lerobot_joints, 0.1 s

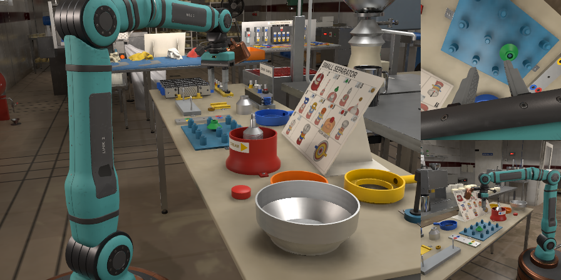R joints -22 0 97 0 83 -2, 616 220 180, 0 -1 -100, -40 92 -1, 42. Camera -234 -986 445, 53 79 -30, 83 -56 -3
{"j1.pos": -21.8, "j2.pos": 0.0, "j3.pos": 96.9, "j4.pos": -0.4, "j5.pos": 83.0, "j6.pos": -1.6, "grip.pos": 38}

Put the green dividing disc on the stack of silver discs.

{"j1.pos": -25.4, "j2.pos": 3.4, "j3.pos": 96.0, "j4.pos": -0.1, "j5.pos": 80.4, "j6.pos": 1.9, "grip.pos": 38}
